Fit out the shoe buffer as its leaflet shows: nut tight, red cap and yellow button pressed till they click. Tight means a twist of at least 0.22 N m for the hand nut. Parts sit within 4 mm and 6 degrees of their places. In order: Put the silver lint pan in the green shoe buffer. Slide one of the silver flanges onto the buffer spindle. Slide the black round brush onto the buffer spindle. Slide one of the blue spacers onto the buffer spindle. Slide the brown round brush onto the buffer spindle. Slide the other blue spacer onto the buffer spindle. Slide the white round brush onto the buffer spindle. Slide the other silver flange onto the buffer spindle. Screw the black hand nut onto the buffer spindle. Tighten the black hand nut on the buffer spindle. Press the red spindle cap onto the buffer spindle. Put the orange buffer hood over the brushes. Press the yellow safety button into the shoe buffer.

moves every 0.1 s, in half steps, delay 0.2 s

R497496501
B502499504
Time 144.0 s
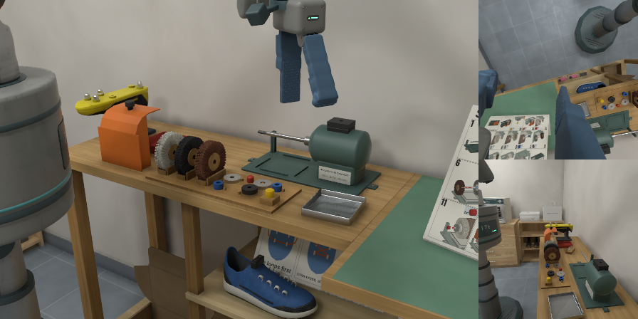C522 R517558451501600500461500592090e442438471

B507498516
B514496532
R500500504 B522495546
B527494558
B531493567
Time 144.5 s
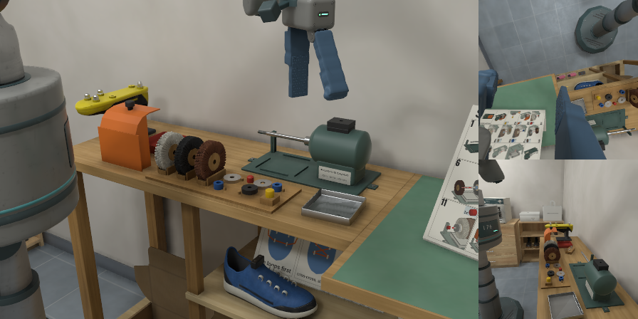C522 R528558468501600500452500588090e449439478

B533492571
B533492571
B532493568
B529494562
B523495551
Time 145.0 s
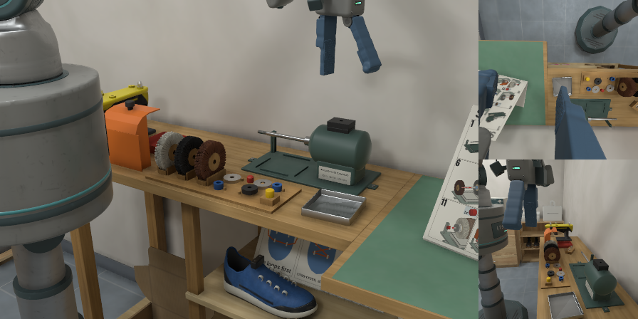C522 R544558514500600500431500572090e465438503

B517496537
B510497521
hold
hold
hold
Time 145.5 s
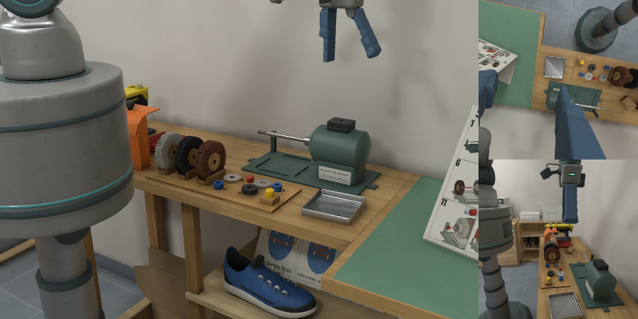C522 R547558532500600500424500565090e470438516

hold
hold
hold
hold
R482504496500496500460
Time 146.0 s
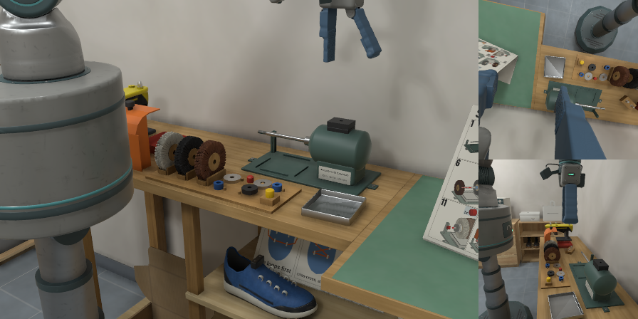C522 R547558531500600500425500566090e470438516

R465512495500490500460
R450520493500480500460
R444522493500474500460
R450522493500480500464
R463516495500488500500
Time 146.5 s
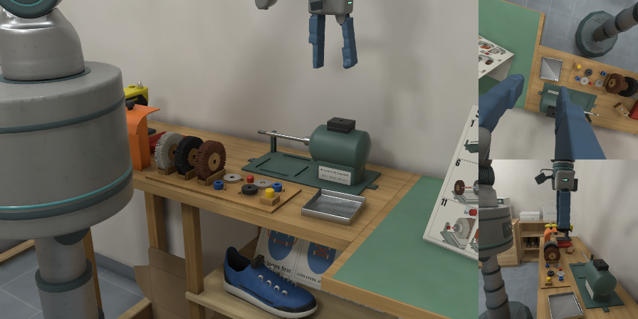C522 R538563530500600500417500555050e467436515

R477506497
R490500498
hold
hold
hold
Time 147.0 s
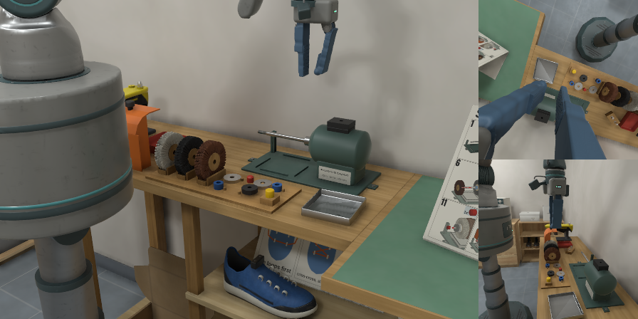C522 R533565529500600500414500551022e466435515

hold
hold
hold
R496494500
R494494499
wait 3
R497500501
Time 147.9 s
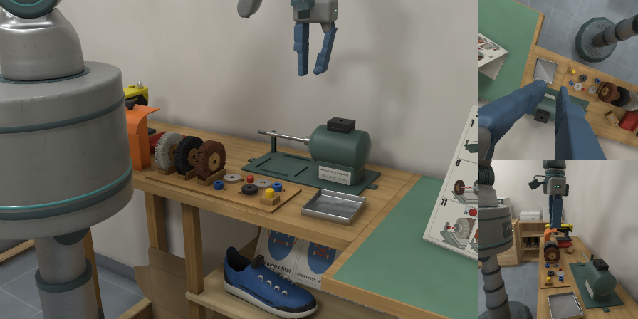C522 R533565529500600500414500551022e466434515

R497504501e504512502
R496514500e502520501
R496524498e502530501
R498532499e504538502
R498540499e505544502
R496548500e508548501
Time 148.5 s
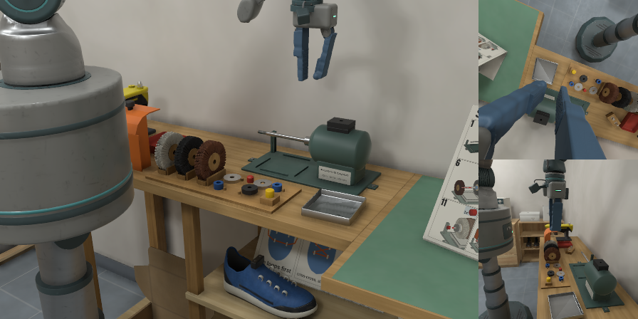C522 R533569529500600500414500551022e466440515

R496546500e505548502
R496542500e504546502
R497538501e504544502
R498538499e504544502
R498536499e502544501
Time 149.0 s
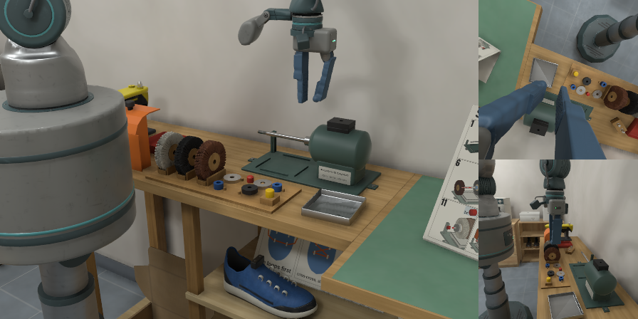C522 R533583529500600500414500551022e467452516

R496538498e502544501
R496540500e504544502
R496540500e504544502
R497536501e502544501
R498538499e502544501
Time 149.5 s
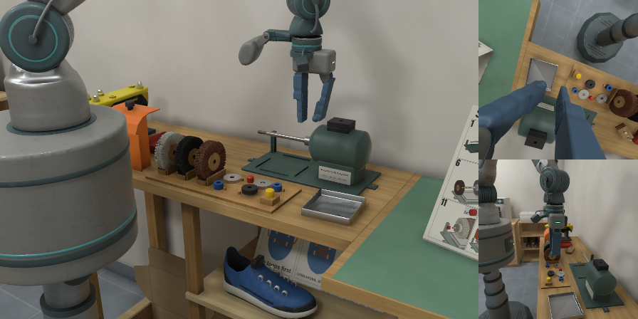C522 R533594529500600500414500551022e467463516

R498538499e502544501
R496540498e504546502
R496540500e504546502
R497538501e502544501
R497540501e504546502
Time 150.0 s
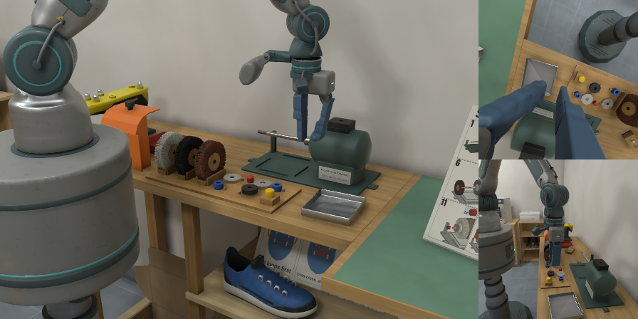C522 R533606529500600500414500551022e467474515

R498540499e504546502
R496538498e502544501
R498536499e502544501
R497538501e502544501
R497542501e504546502
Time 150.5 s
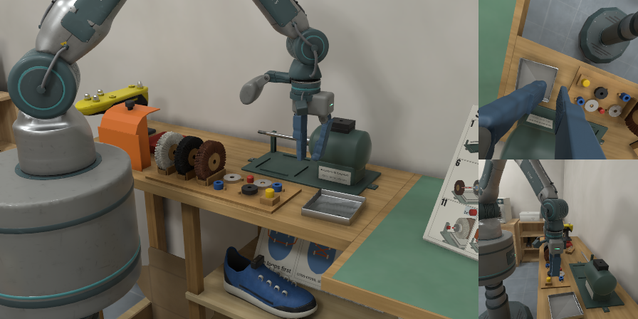C522 R533617529500600500414500551022e467485515

R496540498e504546502
R496534498e500542500
R498526499e496538498
R497518501e498530499
R497508501
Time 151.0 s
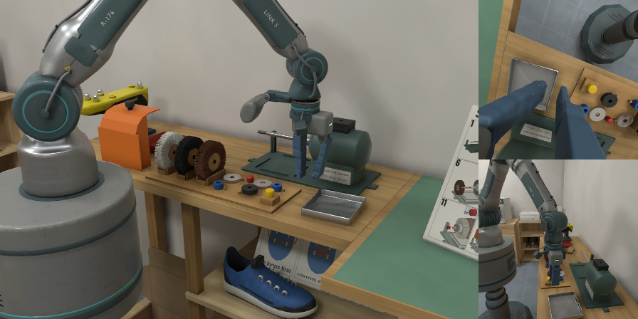C522 R533626529500600500414500551022e466496515

hold
hold
hold
hold
R498500499
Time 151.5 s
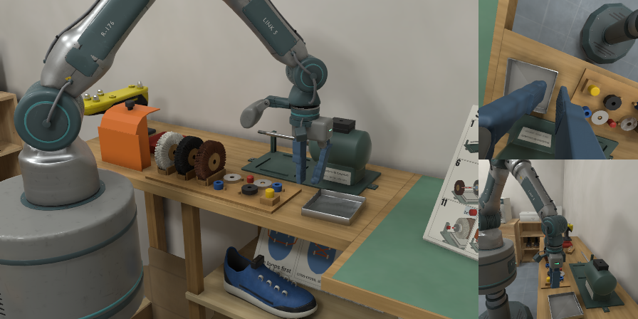C522 R533628529500600500414500551022e466498515

R498512499
R499528497500498500500
R499542497
R500550496
R499550497
R499544497
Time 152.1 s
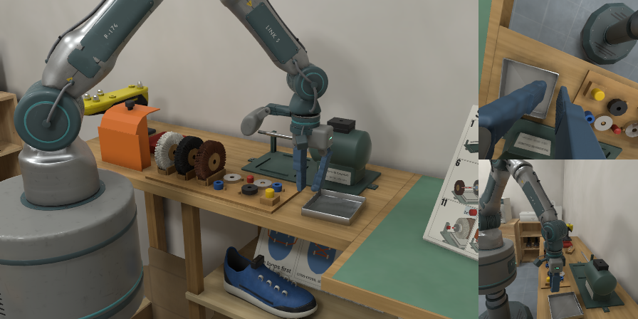C522 R533637529500600500413500550022e471502516

R498532499
R498524499
R500514500
R501510498
hold
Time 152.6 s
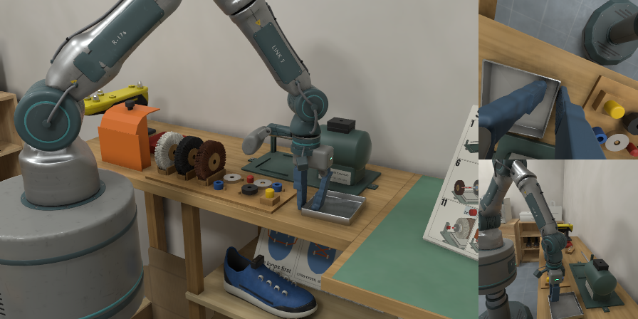C522 R534646528500600500413500550022e476507517

hold
R498500499500500500478
hold
hold
hold
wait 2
